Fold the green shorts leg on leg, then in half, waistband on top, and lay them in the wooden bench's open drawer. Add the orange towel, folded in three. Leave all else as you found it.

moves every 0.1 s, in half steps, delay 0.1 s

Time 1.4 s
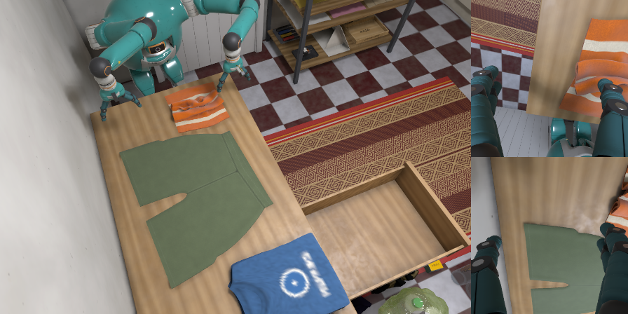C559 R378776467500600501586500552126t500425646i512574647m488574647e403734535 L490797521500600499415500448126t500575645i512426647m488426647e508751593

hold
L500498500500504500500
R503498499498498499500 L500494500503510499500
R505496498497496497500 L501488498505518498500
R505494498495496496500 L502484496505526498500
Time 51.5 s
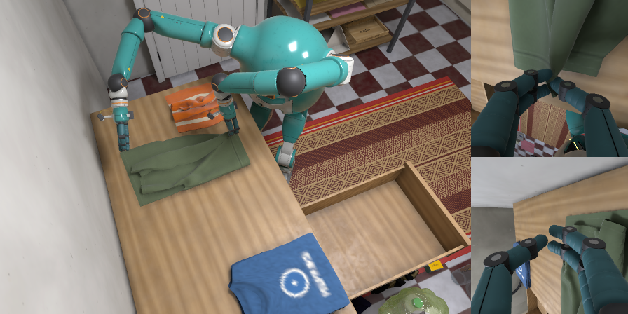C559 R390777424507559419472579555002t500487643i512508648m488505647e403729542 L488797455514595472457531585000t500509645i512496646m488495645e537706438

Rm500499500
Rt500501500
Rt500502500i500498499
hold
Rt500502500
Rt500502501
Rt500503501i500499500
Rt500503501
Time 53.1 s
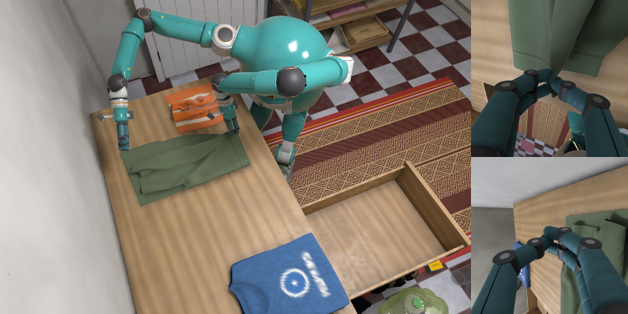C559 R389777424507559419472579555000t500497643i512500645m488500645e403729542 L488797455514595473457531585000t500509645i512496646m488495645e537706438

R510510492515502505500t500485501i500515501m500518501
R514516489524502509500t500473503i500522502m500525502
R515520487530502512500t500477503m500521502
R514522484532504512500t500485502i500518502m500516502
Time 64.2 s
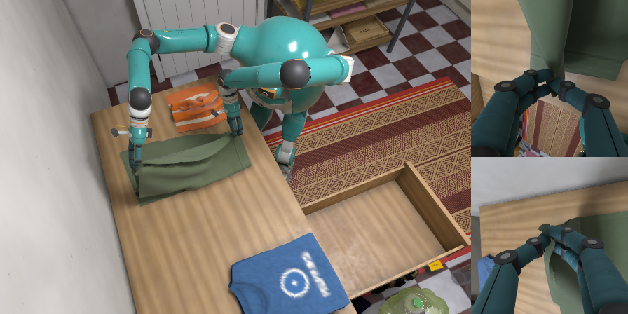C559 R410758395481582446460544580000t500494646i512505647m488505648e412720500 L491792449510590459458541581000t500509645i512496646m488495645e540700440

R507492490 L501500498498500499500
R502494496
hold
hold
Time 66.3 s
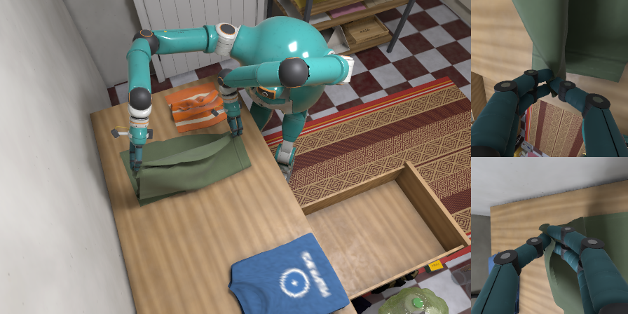C559 R410758392483579441460549578000t500494646i512505647m488505648e411721501 L491793450510589455459545579000t500509645i512496646m488495645e538700442

R488544503489498491500 L495512511486504498500
R489544504489496491500 L495514511486502498500
R490544507489496491500 L495514511486504496500
R490544508487498490500 L495512511486504496500e472518522
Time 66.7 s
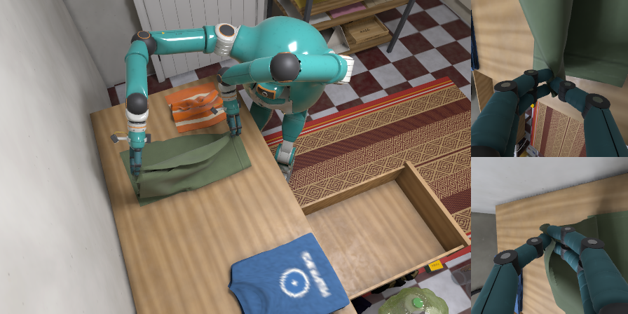C559 R408768393490575435463558572000t500494646i512505647m488505648e408727506 L490795452510583445462554575000t500509645i512496646m488495645e532701449

R486540516485498489500 L495512511484504497500e472524518
R484538521483496490500 L495512511482504496500e470522526
R481536527483496490500 L495512511483502494500
R480532528484498491500 L496510509485502495500
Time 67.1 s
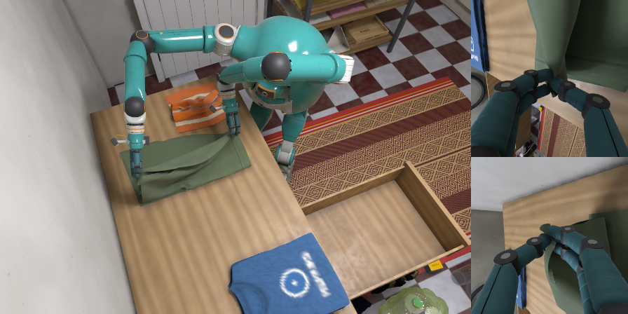C559 R406777396497568427466569565000t500494646i512505647m488505648e404732514 L489798454511576436466564569000t500509645i512496646m488495645e526705454

R480530530488498492500 L496510509486504496500e478520523
R480530530489498491500 L497508507486504496500e483522514
R480530530489498491500 L496510509488502497500e483524512
R479528532490498493500 L496510509488502497500e483526514
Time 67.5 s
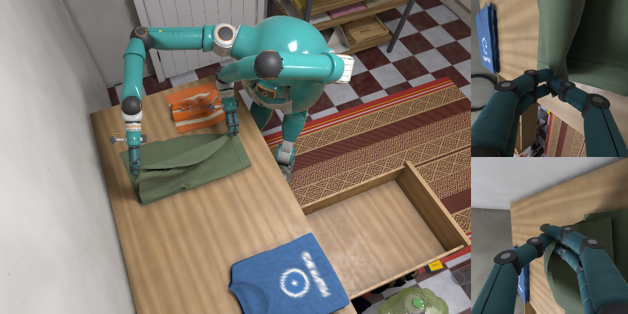C559 R401784402503560420471577557000t500494646i512505647m488505648e402735523 L488800455512568427469572562000t500509645i512496646m488495645e521710460

R479524532490498493500 L496508509488502497500
R481526531490498493500 L497508507488502497500
R479526532490498493500 L497508507490502498500
R481526531490498493500 L495508506491502496500
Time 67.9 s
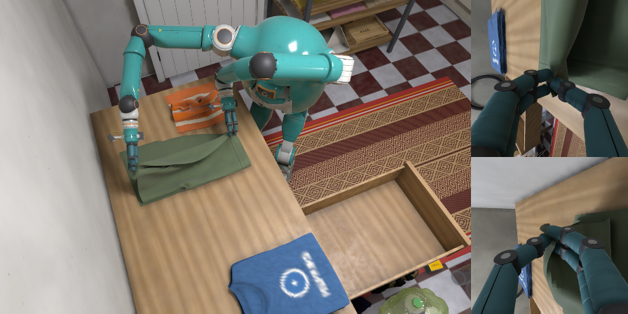C559 R397789409507553416475583550000t500494646i512505647m488505648e401738530 L487802457513561422472578556000t500509644i512496646m488495645e517714464

R484522526491498496500 L495506506493502497500
R487516518495498497500 L497506505494502499500
hold
R499502502498500499500
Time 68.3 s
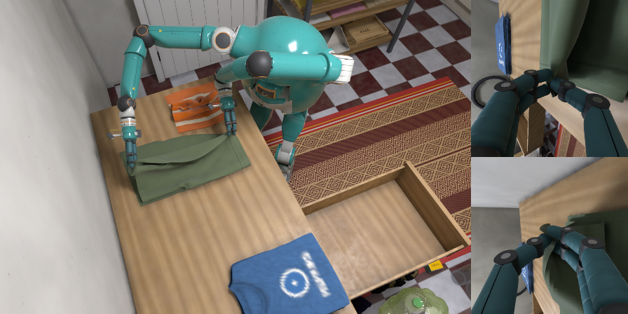C559 R393794415510548413477587545000t500494646i512505647m488505648e400744536 L486803458513556418474582552000t500509644i512496646m488495645e515717468

hold
hold
hold
hold
hold
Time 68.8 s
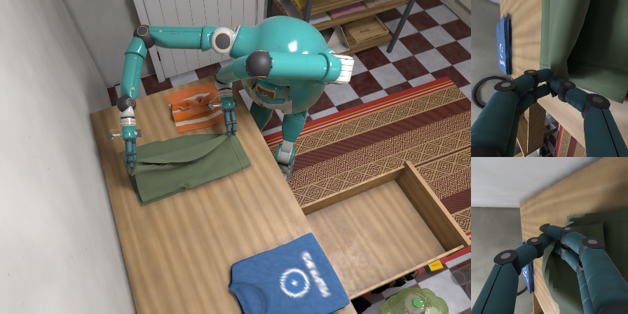C559 R393794415510547412477587544000t500494646i512505647m488505648e400745537 L486803458512556418474582551000t500509644i512496646m488495645e515717468

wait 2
R499500502
R495504506504500502500 L499502502
R490512513505500503500 L497506505502498501500
R484518521507500503500 L496512509505498503500
R480526528509500504500 L495516511507500503500
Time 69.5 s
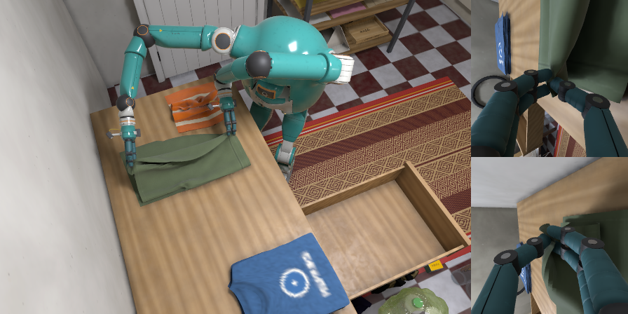C559 R392796417510550414476585546000t500494646i512505647m488505648e400744537 L486804459513557419473581552000t500509644i512496646m488495645e515718468

R479528532510500507500 L493516510507500503500
R477528531510500507500 L493516510507500503500
R477528531511500505500 L495516511507500503500
R477528531511500505500 L494516513505500503500
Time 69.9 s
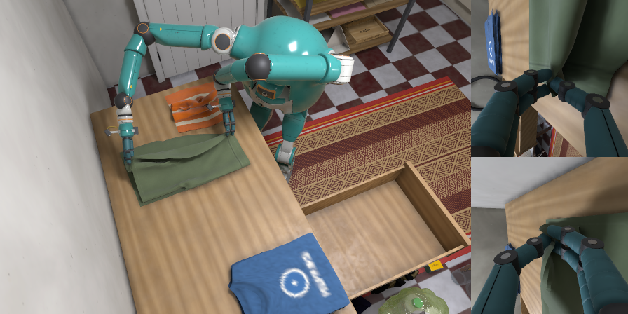C559 R387802424507556418473580553000t500494646i512505647m488505648e401743540 L485808461511561422471577557000t500509644i512496646m488495645e514720467

R477526531511500505500 L494516513505500503500
R477528531511500505500 L495516511507500503500
R477528531511500505500 L493516510507500503500
R479526528509500504500 L494514508506500505500
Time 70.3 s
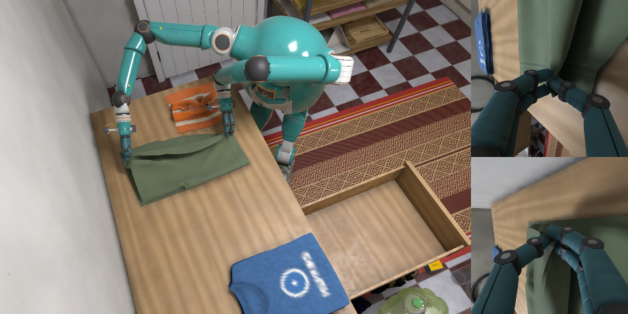C559 R382809431505563423470575559000t500494646i512505647m488505648e401743542 L483812464510565425469574560000t500509645i512496646m488495645e514722467

R483520523507500503500 L496512509505500504500
R487516518505500503500 L497510507504500502500
R493508510504500502500
hold
